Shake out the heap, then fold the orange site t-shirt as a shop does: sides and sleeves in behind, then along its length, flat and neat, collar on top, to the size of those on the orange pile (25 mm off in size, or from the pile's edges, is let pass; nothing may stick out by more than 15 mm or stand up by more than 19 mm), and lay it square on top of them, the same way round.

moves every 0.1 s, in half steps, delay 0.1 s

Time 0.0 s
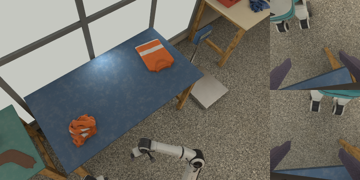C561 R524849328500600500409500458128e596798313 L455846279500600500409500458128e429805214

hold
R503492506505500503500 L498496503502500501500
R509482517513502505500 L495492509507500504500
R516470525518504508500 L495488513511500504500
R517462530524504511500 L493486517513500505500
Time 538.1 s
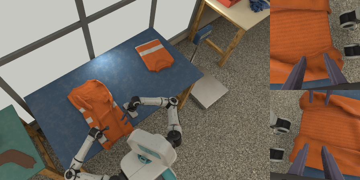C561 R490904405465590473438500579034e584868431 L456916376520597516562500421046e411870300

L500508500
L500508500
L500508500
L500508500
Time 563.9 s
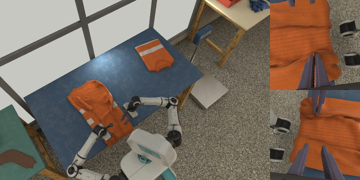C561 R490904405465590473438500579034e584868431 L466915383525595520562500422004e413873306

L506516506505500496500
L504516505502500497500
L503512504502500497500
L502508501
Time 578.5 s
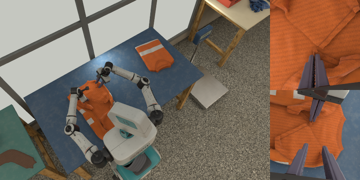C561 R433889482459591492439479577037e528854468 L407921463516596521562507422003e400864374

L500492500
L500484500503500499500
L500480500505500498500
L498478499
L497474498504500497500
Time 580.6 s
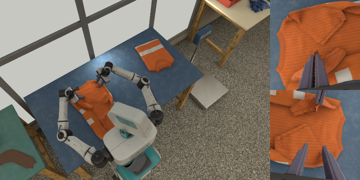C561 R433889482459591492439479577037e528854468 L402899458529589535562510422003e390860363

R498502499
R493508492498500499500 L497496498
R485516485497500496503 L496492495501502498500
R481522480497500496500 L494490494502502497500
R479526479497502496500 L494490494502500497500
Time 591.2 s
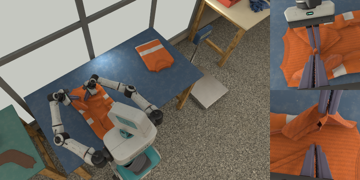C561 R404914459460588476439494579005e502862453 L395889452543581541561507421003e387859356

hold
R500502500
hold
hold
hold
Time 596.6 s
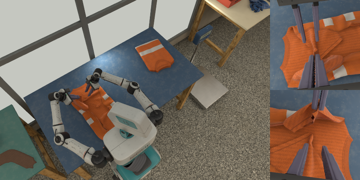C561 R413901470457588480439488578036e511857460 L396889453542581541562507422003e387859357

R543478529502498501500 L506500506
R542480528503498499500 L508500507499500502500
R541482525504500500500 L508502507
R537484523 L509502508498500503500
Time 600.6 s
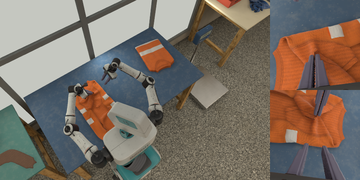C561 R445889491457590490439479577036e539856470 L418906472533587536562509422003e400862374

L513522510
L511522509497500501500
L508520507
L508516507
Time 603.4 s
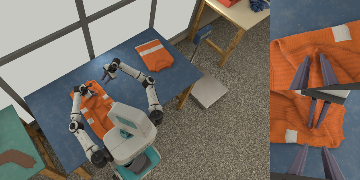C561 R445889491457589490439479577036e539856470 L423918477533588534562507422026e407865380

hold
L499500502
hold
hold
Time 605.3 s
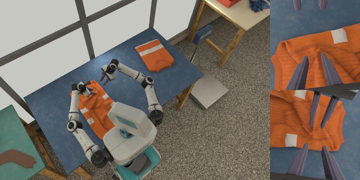C561 R442888487457590491440479577036e536855470 L421907476532588535562508422034e404860379

R493498492 L472466480
R491498491 L469464473501500503500
R491498491 L465464469502500505500
R493498492 L461466467502500505500
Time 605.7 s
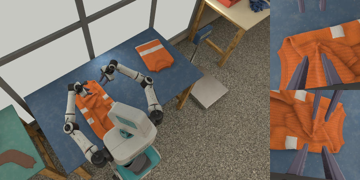C561 R440888485457590491440479577036e535855470 L414899470529589536561511422034e398857373

R493498492501500498500 L463470468502500505500
R491498491 L467474470502500505500
R493498492 L471478470502500505500
R495498493 L473480471500500504500
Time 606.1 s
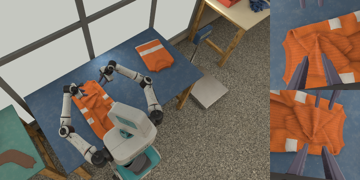C561 R438887483458590491439480577036e534854470 L407893464525589537561515422034e393855367

R495498493 L475482470500500504500
R492498493 L476484468500500504500
R492498493502502501500 L478486469500498504500
R495500493 L479488472500498504500
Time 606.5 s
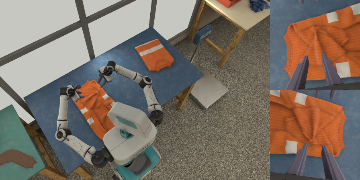C561 R437887482458590492440479577036e533854469 L401889457522590538561518423034e389854361

R497500494501500498500 L481490473500500504500
R496500495 L484490475500500504500
R496498495 L486492476500500504500
R497498496 L488494480
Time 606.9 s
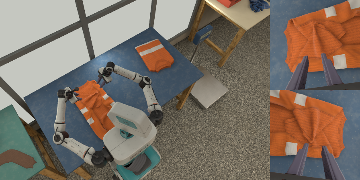C561 R436887481458591492440479577036e532854469 L397887451518591538561520423034e386854356

L493498487
R498500499 L497500496500500500500
L500502500
hold
R499502502500500500495 L499502502499500502495
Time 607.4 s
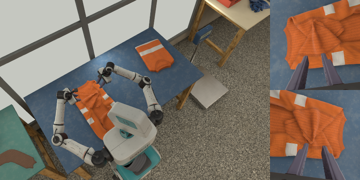C561 R436887480458591492440479577036e531854469 L397887450518591538561520423034e385854354

R492510509504500500500 L492508509502500505500
R483518518508502502489 L487518520503500506489
R477524524511502501500 L481526526504498509500
R475530527512502500480 L479530529505498512492
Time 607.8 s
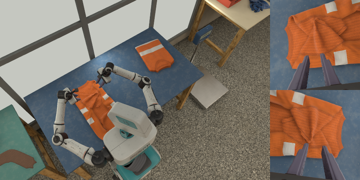C561 R433889483458591496441476577030e530855469 L394890453514591539560524424023e386855356

R472532530513502501500 L477532533504498514500
R472534530515502502493 L474534534504496514493
R472536530517504503500 L474536534506496515500
R473538531517504503493 L475538532506498517494
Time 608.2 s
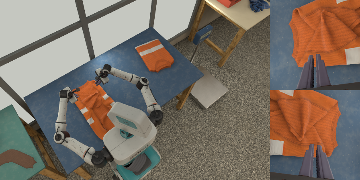C561 R427897490458590506442468575007e525856467 L389897460504591542559532426006e388857359

R474536529515502502500 L475536532506498517500e511522513
R475536527515502502500 L479536529506498515500
R478536527512504502500 L481536526505496512500
R480536523511504501500 L480534523503496511500
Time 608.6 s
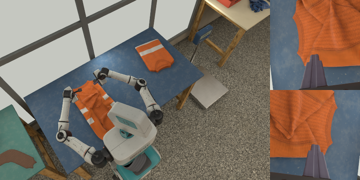C561 R422905496457589517444459572000e522859465 L384905467493589546556542428000e390861362

R484530521511504501500 L484530521503496511500
R486528517511502501500 L486528517504498509500
R490524513509502500500 L489524515503498506500
R494520510506502501500 L491520511502498505500
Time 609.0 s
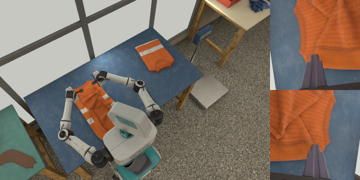C561 R418912500457587525445453569000e519862464 L381912471486587548554547430000e392863364

R496510507 L494512506
hold
hold
hold
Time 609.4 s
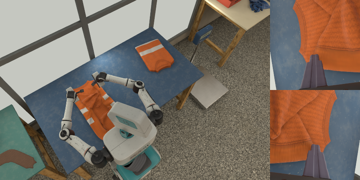C561 R417914501456586527446451569000e519862464 L380914472484586548554548431000e393864365

R500500500
R500504500 L500504500
R500508500 L500506500
R500510500 L500510500
R500508500 L500510500
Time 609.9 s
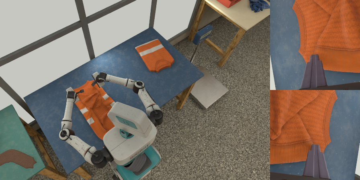C561 R417915501456586527446451569000e519863464 L380915472484586548554548431000e393864365

R500508500 L500508500
R500510500 L500508500
R500510500 L500510500
R500508500 L500510500
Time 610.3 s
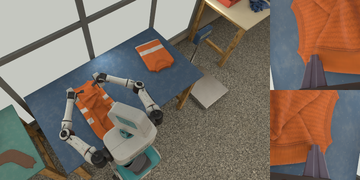C561 R417917502456586527446451569000e519864463 L380917472484586548554548431000e393865365

R500508500 L500508500
R500508500 L500508500
R500508500 L500508500
R498508499 L500508500
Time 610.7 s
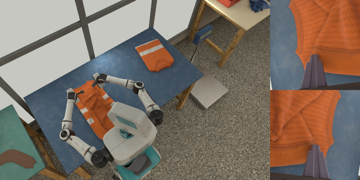C561 R417919501456586527446451569000e519865463 L380919472484586548554548431000e393866365

R500510500 L500508500
R500510500 L500508500
R500508500 L500508500
R500510500 L500510500
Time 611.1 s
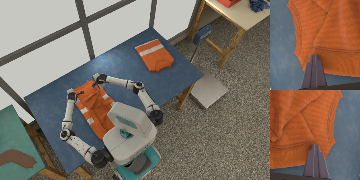C561 R417920501456586527446451569000e519865463 L380920472484586548554548431000e393866365

hold
R500500500 L500500500
hold
L500502500500500500500
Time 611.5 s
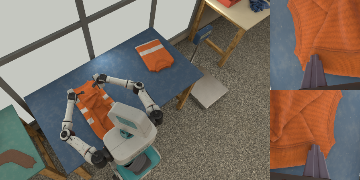C561 R417920502456586527446451569000e519865463 L380920472484586548554548431000e393866365

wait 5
R500502500
R500504500 L500504500
R500506500
R500506500
R500508500 L500506500
R499508502 L499506502
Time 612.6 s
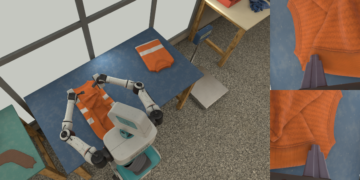C561 R417920501456586527446451569000e519865463 L380920472484586548554549431000e393867364

R498508503 L497506505
R496510507 L496506507
R493510508 L495506509
R493510508 L493506508
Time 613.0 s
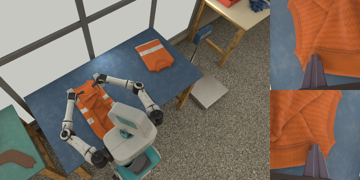C561 R417920502456586527446451569000e518865462 L379920473484586548554549431000e394866366

R494510510 L492506509
R494510510 L492506509
R494510510 L492506509
R493510512 L492508509
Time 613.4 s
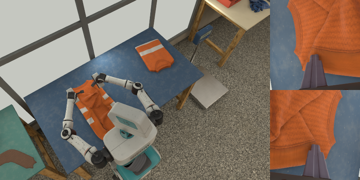C561 R415920504456586527446451569000e516865462 L378920474484586548554549431000e395866367

R493510512 L492508509
R494510510 L492508509
R492510509 L491508509
R492510509 L492508509
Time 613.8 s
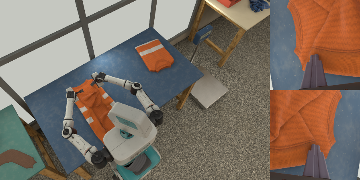C561 R414920505456586527446451569000e514864460 L377920476484586548554549431000e396865369

R495510509 L493508508
R495510509 L493508508
R496510507
L495508504
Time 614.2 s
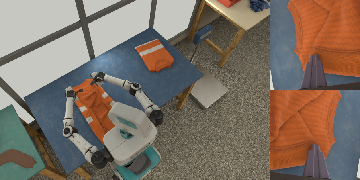C561 R413920507456586527446451569000e512863460 L376920477484586548554549431000e397865370

hold
hold
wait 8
R501506503 L497504501
R501504503 L497500501
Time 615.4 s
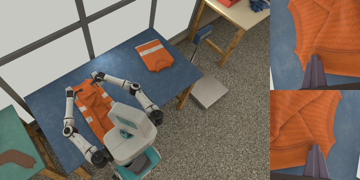C561 R413920507456586527446451569000e512863460 L376920477484586548554549431000e398865371

R501500503501500498500 L499496502
R501494503 L500490500
R499490502 L500486500
R500486500 L500484500
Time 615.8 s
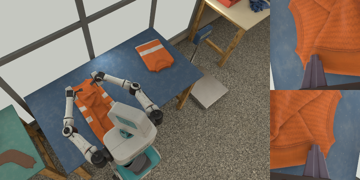C561 R413919507457586527446451569000e512863460 L376919477484586548554548431000e397864370

R501482498 L501484498
R503480499498500499500 L501484498
R506476494497500496500 L503480495498498499500
R512474486497500496500 L506476490497498498500
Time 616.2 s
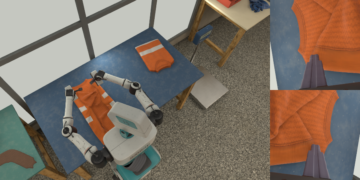C561 R414915506458587526445453569000e512860460 L376915477484586548554548431000e396862370

R522468480497500498500 L509472484497500498500
R533464475497500498500 L511470481497500496500
R539460467497500498500 L512468475496500495500
R542462462496500495500 L513468468495500497500
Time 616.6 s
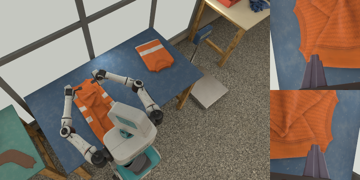C561 R420907501459588525445455570000e520858465 L378908472486588545555545430000e394859367

R546466459496500495500 L518470469495500497500
R544470458496500495500 L516476468496500495500
R541480459496496495500 L516484468496496495500
R537492459498490495510 L515492469496490495510
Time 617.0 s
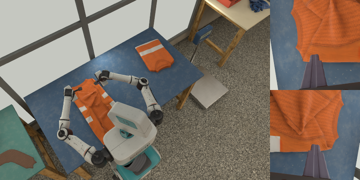C561 R430900491462590522443458570000e529856468 L382903465488590543557541429000e390857363

R535500458503482490507 L515496469495480493507
R535502458507474488508 L516498468494472490508
R533500457509470489500 L517500466494468490500
R534500455509470489500 L520500465494466490500
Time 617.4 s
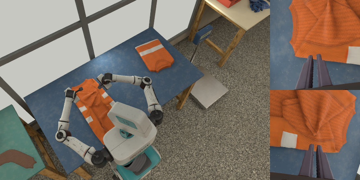C561 R438900482465591520428460557004e535856470 L385902458486592537572535441010e389857360

R535500453509470489506 L522500464494466490500
R537502454509470489509 L522498464493466492509
R536502452509470489500 L525500464493466492500
R536502452509470489512 L527500465494468490503
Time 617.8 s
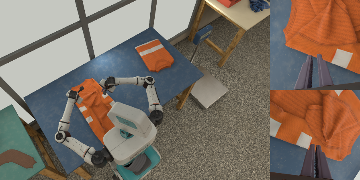C561 R446900472467593519415462536013e540855471 L390901450483594529588527460013e388857359

R535500451509470489500 L528500463494466490500
R536500452510470487500 L528500463494466490500
R536500452510470487500 L529500464494466490500
R534502452509470489506 L531500465494466490506
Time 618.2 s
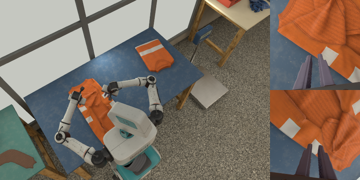C561 R454900461471594519406469512016e543853471 L396901442484597521597519484016e388858358

R533502454509470489500 L532498467494466490500
R532502456509470489500 L532498467494468490500e498490499
R531500458509470489500 L532500467494468490500e494478494
R530500459510470490505 L529500468494466490505e494476494
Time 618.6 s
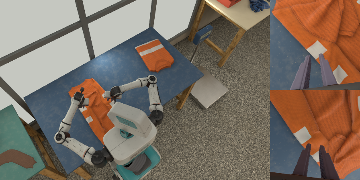C561 R461901451474595520404476488022e543852471 L403901435487598514599512508022e387856358

R526500462510472490500 L530500471494468490500e497476498
R522500464509472489503 L530500475494468490503e496476495
R521502466509472489500 L529500477494468490500e498478499
R519502470509472489503 L529500477493468492503e498476499
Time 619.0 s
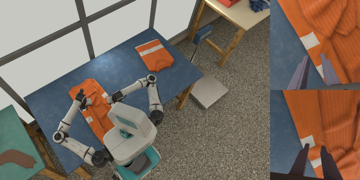C561 R466901443477595522407485466030e542850471 L410901429492599507595506532030e386851357

R517500473509472489500 L528500479495470493500e497484496
R515500477509474489500 L527502481496470491500e498490499
R513500480508474491500 L525500484496470491500
R510500483508476491503 L524500486496474491503
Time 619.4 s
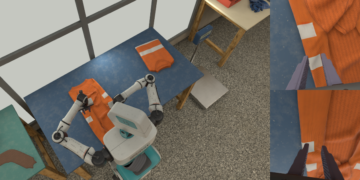C561 R469901438480595524416495446033e539848471 L416901424497600502585502553033e386849357

R506502485506482494500 L524500490497480494500
R503504486505488496500e491488500 L521504491497488496500
R502508488e490480497 L522508494498494499500
R496512486e491486500 L519512495
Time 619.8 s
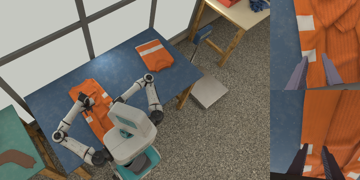C561 R470902434481595525421501438036e536845470 L421902422500600500579500562036e386849357

R493516487 L518516496
R493518487 L519518499
R492522486 L517522498
R490520490 L517520498
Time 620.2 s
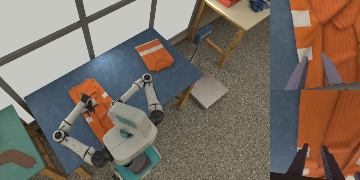C561 R469906432481595525421501438036e533846470 L425906422500600500578500562036e387851358

R490518490 L517520498
R490518490 L516518500
R491518492 L513518501
R491514495 L511516501
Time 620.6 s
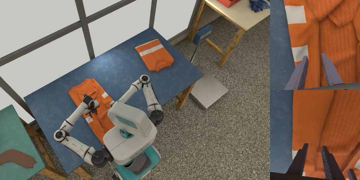C561 R467910430481595525421501439036e529849469 L428910422500600500579500562036e388853359

R495508497 L508508502
hold
hold
hold
R500510500 L496510500
